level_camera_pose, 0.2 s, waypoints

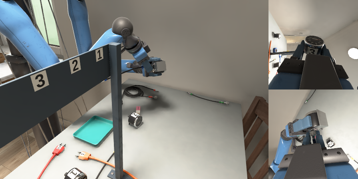R 66 283 734, 47 79 40, 34 25 -91, 22. L 108 285 739, 34 -34 -88, -13 -94 31, 56. Base. Camera 558, 1 48 88, 100 -2 0
R516571434547579540534525409022 L527571435534466412487406531056 B500500500

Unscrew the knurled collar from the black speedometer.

R516571434536563569527564428022 L527571435534466412488406531047
